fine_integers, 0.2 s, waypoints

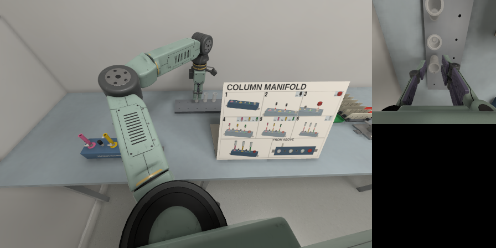R 782 -174 70, 0 0 -100, -99 16 0, 35. Base. Head -10 50. Camera 232 -14 487, 64 -11 -76, -18 -98 0
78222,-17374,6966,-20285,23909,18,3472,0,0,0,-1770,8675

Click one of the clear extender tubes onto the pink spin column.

78221,-17384,6964,-20277,23917,13,1153,-17,0,-1,-1767,8673
